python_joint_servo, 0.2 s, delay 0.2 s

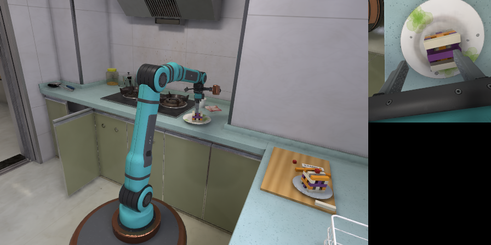R joints 4 9 95 0 76 62, 744 -44 488, 0 0 -100, 91 41 1, 83. Base. Camera -697 -561 1030, 85 36 -39, 41 -91 6
arm.servo_j([0.065, 0.154, 1.654, 0.004, 1.325, 1.083])
arm.gripper.move(0.083)
base.move(0.000, 0.000, 0.000)

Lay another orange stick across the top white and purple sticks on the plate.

arm.servo_j([0.167, -0.037, 1.854, 0.001, 1.320, 0.991])
arm.gripper.move(0.076)
